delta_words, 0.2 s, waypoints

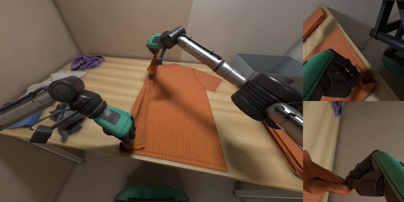R 23 249 613, 16 71 69, -87 -23 43, 0, tips 15 48 123, 22 53 126, 2 50 127, -12 47 122, -28 49 109. L -96 350 136, 2 100 0, -95 1 31, 0, tips 15 -53 118, 23 -59 126, 4 -48 121, -12 -49 122, -28 -52 109. Base. Head 0 34. Camera 401, 0 74 67, 100 0 0

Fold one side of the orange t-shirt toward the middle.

R right 34 down 14 near 6 tipnear 3 cw 4 tipright 1t506538475i497474486m503485491r500501500l500501500 L right 2 down 4 near 1t505475483i497528487m500504498r500500500l500500500 B500500500
